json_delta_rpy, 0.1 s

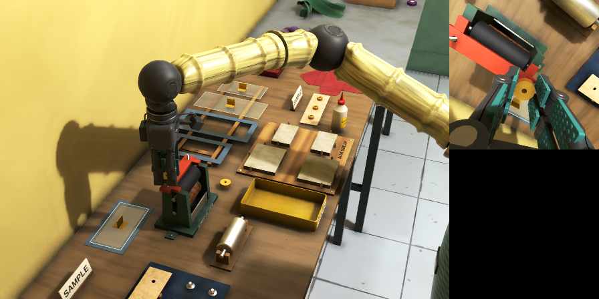R 798 57 157, 0 0 -100, -30 95 0, 25. Camera 311 946 931, 30 -76 -58, -93 -37 0

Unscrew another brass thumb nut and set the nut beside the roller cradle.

{"arm": {"position": {"x": -10.0, "y": 8.7, "z": 2.4}, "rotation": {"roll": 0.0, "pitch": 0.0, "yaw": -4.6}, "grip": 0.11}}
